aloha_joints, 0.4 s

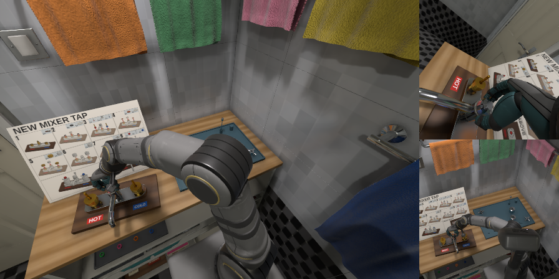R joints -23 14 9 105 24 30 -42, 434 295 105, 0 -1 -100, 56 83 -1, 33, tips 12 16 105, 20 62 105, 5 62 106. Torso joints 466. Base. Camera 13 122 623, 65 -32 -69, -45 -90 0
[-0.410, 0.242, 0.160, 1.830, 0.419, 0.524, -0.732, 0.41, 0.012, 0.016, 0.105, 0.020, 0.062, 0.105, 0.005, 0.062, 0.106, 0.466, 0.000, 0.000, 0.000]

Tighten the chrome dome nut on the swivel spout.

[-0.194, 0.577, 0.357, 1.375, 0.485, 1.168, -1.611, 0.41, 0.012, 0.017, 0.105, 0.020, 0.062, 0.105, 0.005, 0.062, 0.106, 0.466, 0.000, 0.000, 0.000]
